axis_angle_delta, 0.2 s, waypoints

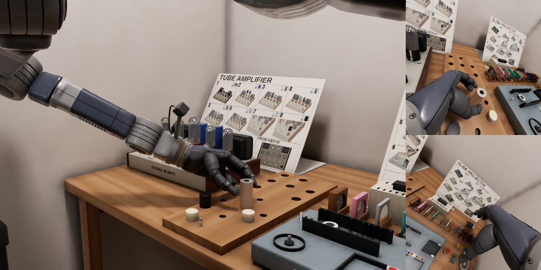R 481 -313 332, 0 0 -100, 100 0 0, 96, tips 15 -12 123, 21 106 124, 4 106 125, -13 107 122, -28 104 102. L 459 106 62, -1 -85 -53, -100 -1 2, 40, tips 15 -19 124, 24 -74 126, 7 -74 125, -10 -41 65, -22 -39 59. Base. Camera -147 -355 342, 71 67 -22, 69 -73 0

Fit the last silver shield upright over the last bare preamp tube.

right position: 0.0 0.0 0.0; rotation: -0.02 -0.99 -0.10 0.1
left position: -0.1 0.3 2.7; rotation: 0.94 0.12 0.31 9.3; gripper: 4.0; thumb: 0.0 0.1 0.0; index: 0.0 0.0 0.0; middle: 0.0 0.0 0.1; ring: 0.0 0.0 0.1; little: 0.0 0.0 0.0
base: 0.0 0.0 0.0
